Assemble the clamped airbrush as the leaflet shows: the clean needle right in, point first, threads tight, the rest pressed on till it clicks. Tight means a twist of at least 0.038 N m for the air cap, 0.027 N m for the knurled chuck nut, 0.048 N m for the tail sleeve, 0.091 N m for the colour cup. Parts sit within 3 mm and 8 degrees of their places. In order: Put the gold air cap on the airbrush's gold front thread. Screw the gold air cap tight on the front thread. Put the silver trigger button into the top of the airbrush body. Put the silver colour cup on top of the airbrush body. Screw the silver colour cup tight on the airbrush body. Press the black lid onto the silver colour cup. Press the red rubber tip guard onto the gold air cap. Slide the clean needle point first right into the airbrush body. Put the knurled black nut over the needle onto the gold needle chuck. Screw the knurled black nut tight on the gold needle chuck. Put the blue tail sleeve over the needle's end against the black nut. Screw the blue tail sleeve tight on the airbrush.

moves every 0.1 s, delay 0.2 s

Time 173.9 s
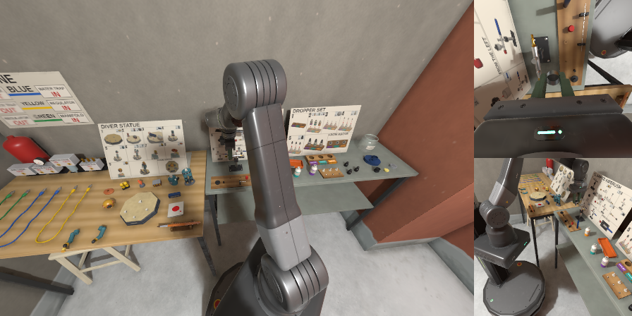C542 R491636409500600499512499401026e510528333 E536542

R501498510
R501500504
hold
hold
hold
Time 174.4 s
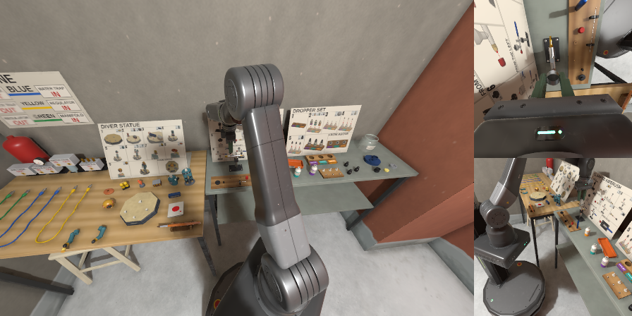C542 R491634414500600500512499401026e509530335 E536542

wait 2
R501500499
hold
R500501498
R500502498
R500504498
R501505499
R501504499
R500502499
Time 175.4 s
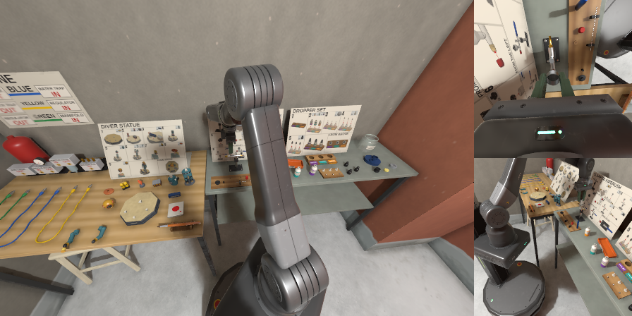C542 R491636414500600499512499401026e509530336 E536542

R500503499
hold
hold
R500503499500500500514
R500503499500500500507
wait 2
R501499499
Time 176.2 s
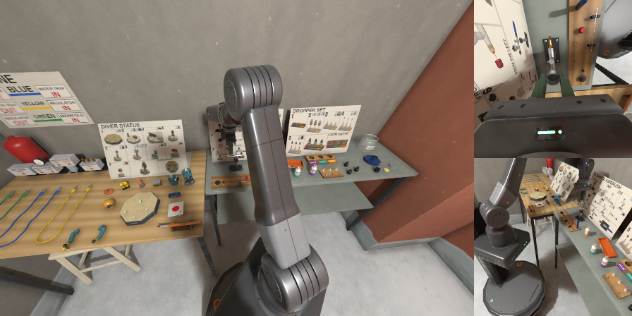C542 R491636414500600500512500401038e509531337 E536542

hold
hold
hold
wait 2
R501500499500500505500
R501500499499500510500
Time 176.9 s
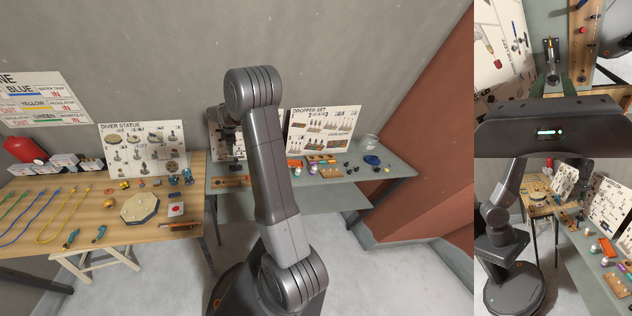C542 R492637414500600500512500401033e509531336 E536542

R502501499498500518500
R502502499498500524500
R503501499497500528500
R501501499497500530500
R501501500497500531500
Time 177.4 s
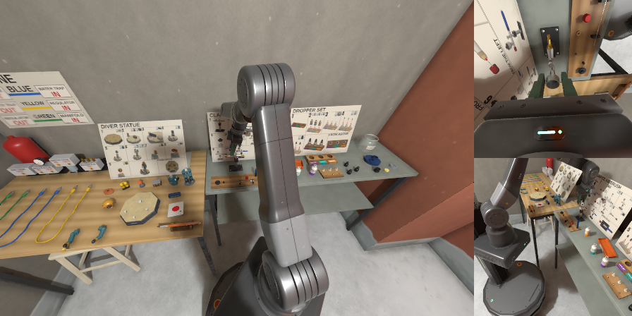C542 R492638413465594495512500401033e519530339 E536542

R501500499497500531500
R500500499497500530500
R500500499497500528500
R501499499498500521500
R501498500499500514500
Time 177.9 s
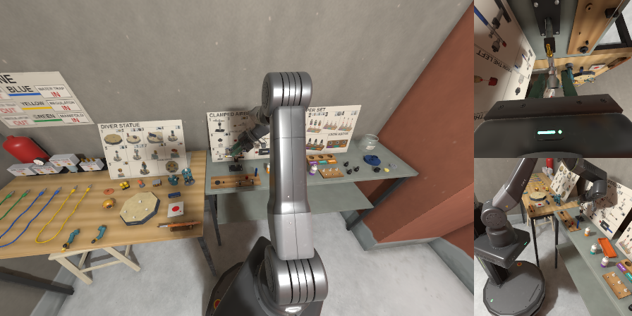C542 R492639414421561490512500401033e532538351 E536542

R499499503
R498500506500500503500
R490499504500500501500
R482499502
R477499501
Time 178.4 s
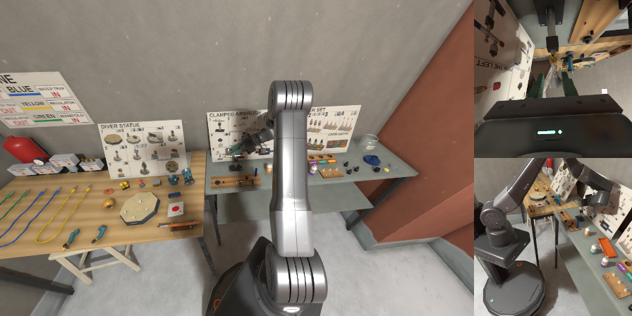C542 R491639415414550489513500401036e534543356 E536542

R477499501
R477499501500501500507
R479499500
R488499493
R498499486
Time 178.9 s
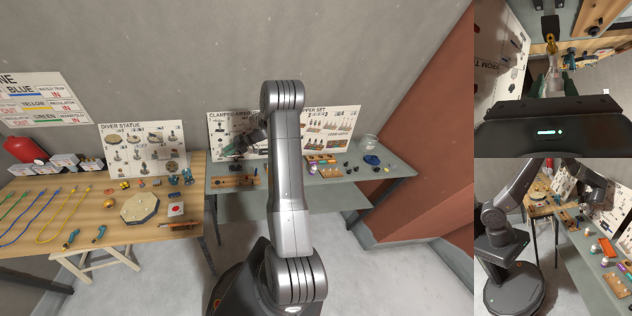C542 R479639414414550489512500401036e529542355 E536542

R509499488
R518498495
R523499496
R523498496
R523498496
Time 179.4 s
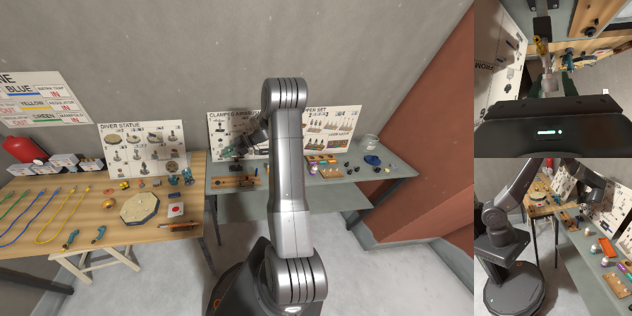C542 R485639411414550489512500401036e532540352 E536542

R522499498500500500507
R513498505
R503498512
R491499510
R482501502
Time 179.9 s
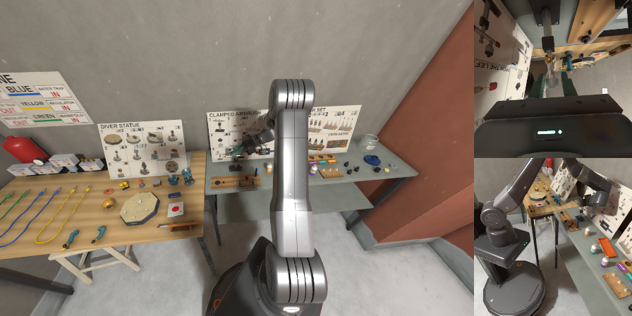C542 R492638415414550489512500401035e535542355 E536542

R477500501
R477500501
R477500501
R479500500501501500506
R487500492
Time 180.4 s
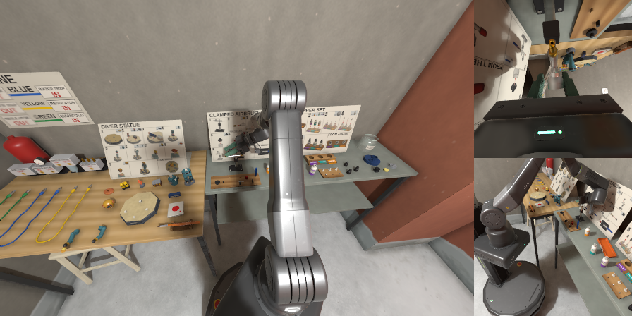C542 R481638414414550489513500401037e530542355 E536542

R498500486
R510499488500500500514
R519498495
R523498496500500499497
R523498496
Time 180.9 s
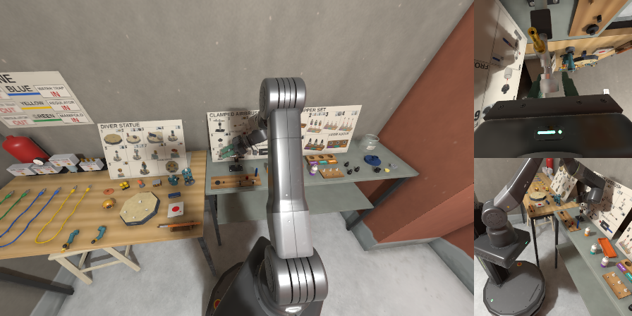C542 R482639411414550490512501401036e531540352 E536542

R523498496500500500500
R521499502
R511500510
R501500516
R490500511
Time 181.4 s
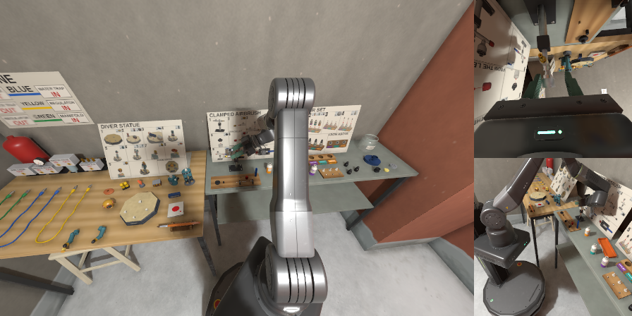C542 R492639413414550490512500401047e535541354 E536542

R482499502
R477499501
R477499501
R478499502
R479499500501501500507
